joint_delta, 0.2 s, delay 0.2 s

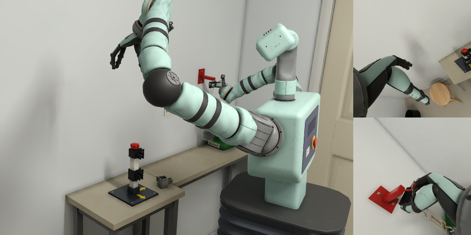R joints 87 95 -114 89 21 -72 -120, 535 -681 374, 95 -30 -1, -30 -95 -8, 39, tips 12 13 104, 17 62 105, 3 67 104. L joints 112 78 -54 99 137 -125 93, 451 242 595, 0 0 -100, -100 0 0, 81, tips 13 10 103, 18 -89 104, 3 -89 105. Torso joints 287. Base. Camera -241 1282 826, 43 -85 -29, -88 -46 6

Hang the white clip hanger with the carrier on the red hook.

R489469502460502513503485t506515498i501493499m501490498 L499503501502501501499500 B500500500
